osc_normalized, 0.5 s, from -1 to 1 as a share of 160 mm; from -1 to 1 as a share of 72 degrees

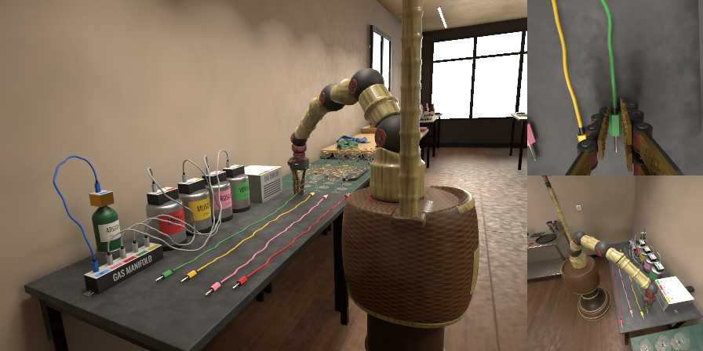R 600 -505 795, 3 1 -100, 99 -11 3, 16. Base. Camera -141 1105 1265, 50 -84 -21, -87 -50 -6

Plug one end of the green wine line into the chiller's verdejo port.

[0.038, 0.202, 0.589, 0.238, -0.262, -0.238, 1.00, 0.000, 0.000, 0.000]
